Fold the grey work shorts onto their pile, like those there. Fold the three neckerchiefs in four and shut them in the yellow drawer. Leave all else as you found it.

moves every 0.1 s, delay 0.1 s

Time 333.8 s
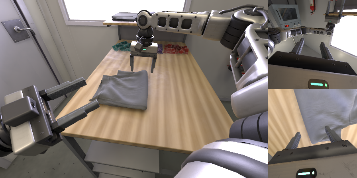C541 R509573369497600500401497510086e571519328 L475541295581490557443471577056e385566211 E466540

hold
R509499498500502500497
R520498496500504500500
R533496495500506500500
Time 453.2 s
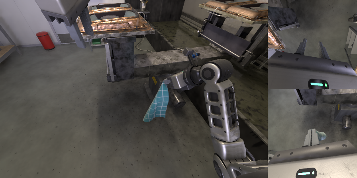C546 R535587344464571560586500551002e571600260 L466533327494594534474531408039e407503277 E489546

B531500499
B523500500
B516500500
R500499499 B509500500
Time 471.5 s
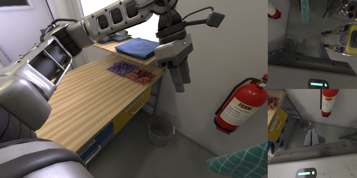C541 R606580286517569570597500476002e578599207 L534552310537588469438499422039e448528335 E534540

R499492504 L496499493484491497500
R499493504501500500500 L496498493484491496500
R499493504 L496497493484491496500
R499492504 L497497494485491497500
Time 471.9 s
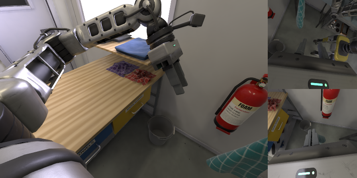C541 R605577288517568571597500476002e580598209 L532551307546576455448482416039e440533334 E534540

R499492504 L499497495485490497500
R499493504501499500500 L500496497485490497500
R498493504 L500494499484490496500
R499493504 L501493500484490497500
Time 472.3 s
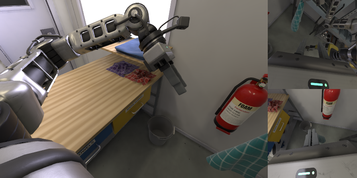C541 R605574290517568572597500477002e581596212 L532549305557563447459465415039e433537333 E534540

R499493504 L501492501485490497500
R499493504501500500500 L501491501485490497500
R499493504 L500490502485490497500
R499492504 L500489503485490497500
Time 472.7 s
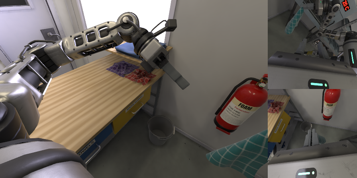C541 R605571292517567572597500477002e582595215 L532546306567548444470448420039e427540330 E534540

R499492504 L501490504485489497500
R499493504501499500500 L501490505485489498500
R499493504 L501490507485490498500
R499492504 L502489509485490498500
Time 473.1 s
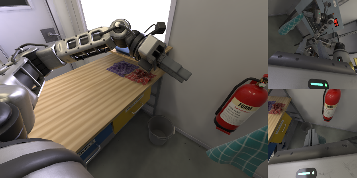C541 R604568293517566573597500478002e584593218 L532541308578533446480432430039e421542328 E534540

R498492505 L502489511485489498500
R498492505501500499500 L502489512485489498500
R499493504e505495502 L502490512485489498500
R500493503e509494500 L502491513485489498500
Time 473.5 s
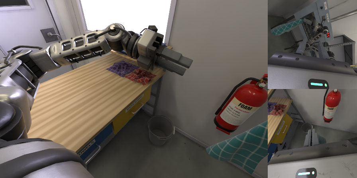C541 R604564295517566573597500478002e585591221 L533537313586519453488418444039e417542325 E534540

R499493504501499500500e510493500 L501491515485489498500
R499492504e509493500 L501491516485490498500
R499492504e509492500 L501492517485490498500
R498493504e509492501 L501493517486489499500
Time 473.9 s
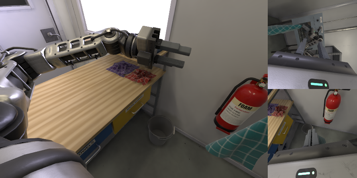C541 R603561297517565574598500478002e589589221 L534533319593508464493407463039e414543323 E534540

R499492504501500500500e508493501 L500494517485489499500
R499492504e506494503 L500494518485489499500
R499492504501499500500 L499495520485489499500
R499492504 L499495520485490499500
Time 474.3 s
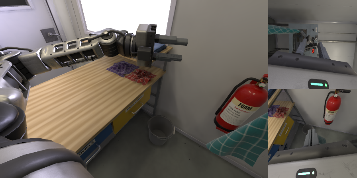C541 R603558299517564575598500478002e592585222 L534530327598500479497401483039e411542322 E534540

R499492504e507492502 L499497520485490499500
R498492505501500500500e509491500 L499497521485489499500
R499492504e508492500 L499498520485489499500
R499492504e505493503 L499500520485490499500
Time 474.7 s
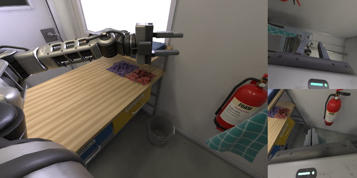C541 R602555301516564576598500479002e594582223 L534529336600496495496400505039e409541321 E534540

R499492505501499500500 L498501520484490499500
R499492505 L498502521484490500500
R498491504 L498503520484490500500
R498492504501500500500 L497504519485490500500
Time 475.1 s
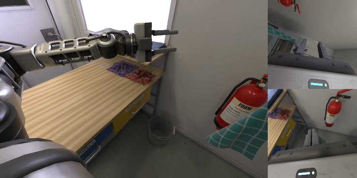C541 R602551302516563576598500480002e596580225 L533529344599496511493404528039e408537320 E534540

R499492505e506492502 L496505518484490500500
R499492505e509490500 L496506518484490500500
R499491504501499500500e508490500 L496509518484491501500
R499492504e505492503 L495512517484491502500
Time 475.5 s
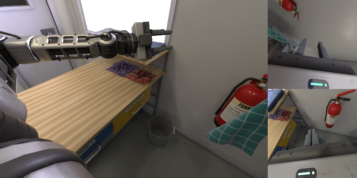C541 R601548305516562577598500480002e598576226 L531532352597500525488413548039e408530320 E534540

R499492504 L494513516484490502500
R499492504 L494514514484490501500
R498491505501500499500 L493514513484491501500
R498492505 L492516511484491502500
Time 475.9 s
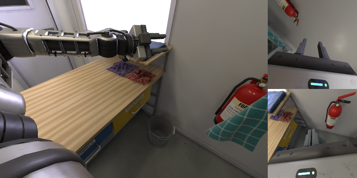C541 R601544306515561577598500481002e600573228 L529537359592510538481427565039e409524320 E534540

R499492505 L491516510485491503500
R499492504501499500500 L492518509484491503500e501495500
R499491504 L492518509484491503500e502499501
R499491505 L491520507484491503500e502500501
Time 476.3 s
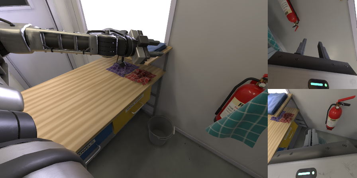C541 R600540308515560578598500481002e600570231 L525545363585525546473445579039e409520320 E534540

R498492505501500500500 L491520506484491503500e502499501
R498492504 L491520503484491503500e501501501
R499491504 L490520501484492504500e500501500
R499491505501499500500 L488521499484492504500e500503500
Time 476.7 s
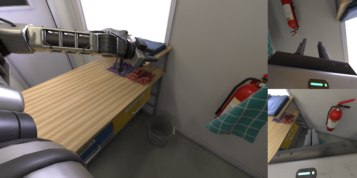C541 R600537310515560579598500481002e600568233 L521553365578538549466460585039e409520320 E534540

R499491505 L488521498484491504500e498505500
R499492504 L489521496484492504500e501504501
R498492504501500500500 L489521495484492505500e500504501
R498491505 L488520493484492505500e501504501
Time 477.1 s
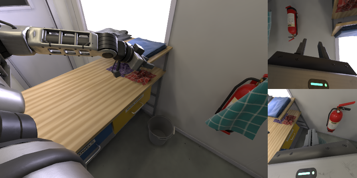C541 R599533312514559580598500482002e600565236 L516562364569555547457479588039e409522320 E534540

R499492505 L488518491485493505500e499503500
R500495503 L492511494490496503500
hold
L500501500
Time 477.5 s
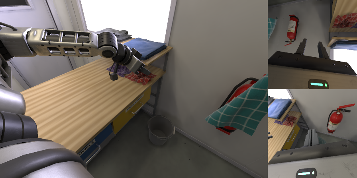C541 R599531314515558580598500482002e600563238 L512568361562566542451492587039e409523320 E534540

hold
hold
hold
hold
